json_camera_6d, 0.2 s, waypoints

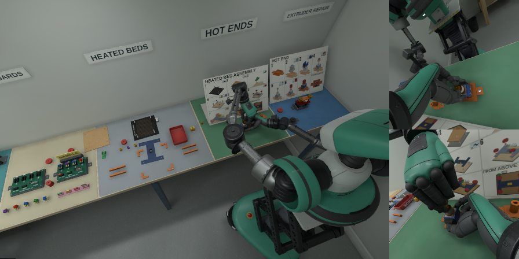R 314 -20 1239, -80 52 30, -31 -79 53, 21, tips 15 22 124, 17 71 125, 6 45 63, -10 43 56, -22 42 51. L 308 -50 1199, 3 55 83, -65 -63 44, 5, tips 16 -32 124, 15 -60 126, 6 -44 64, -10 -42 56, -22 -41 51. Base. Camera 1061, -3 -56 -83
{"right": {"position": [0.314, -0.020, 1.239], "rotation": [-0.516, -0.331, -0.790, -0.312, -0.787, 0.533], "gripper": 0.021, "thumb": [0.015, 0.022, 0.124], "index": [0.017, 0.071, 0.125], "middle": [0.006, 0.045, 0.063], "ring": [-0.010, 0.043, 0.056], "little": [-0.022, 0.042, 0.051]}, "left": {"position": [0.308, -0.050, 1.199], "rotation": [-0.763, 0.550, -0.340, -0.646, -0.625, 0.438], "gripper": 0.005, "thumb": [0.016, -0.032, 0.124], "index": [0.015, -0.060, 0.126], "middle": [0.006, -0.044, 0.064], "ring": [-0.010, -0.042, 0.056], "little": [-0.022, -0.041, 0.051]}, "base": [0.000, 0.000, 0.000]}

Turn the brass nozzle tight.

{"right": {"position": [0.315, -0.018, 1.243], "rotation": [-0.521, -0.326, -0.789, -0.313, -0.787, 0.532], "gripper": 0.006, "thumb": [0.013, 0.055, 0.112], "index": [0.020, 0.036, 0.111], "middle": [0.006, 0.045, 0.062], "ring": [-0.010, 0.043, 0.056], "little": [-0.021, 0.042, 0.052]}, "left": {"position": [0.307, -0.051, 1.201], "rotation": [-0.403, 0.768, -0.498, -0.915, -0.321, 0.244], "gripper": 0.008, "thumb": [0.016, -0.030, 0.124], "index": [0.015, -0.063, 0.125], "middle": [0.006, -0.045, 0.064], "ring": [-0.010, -0.042, 0.057], "little": [-0.021, -0.041, 0.052]}, "base": [0.000, 0.000, 0.000]}
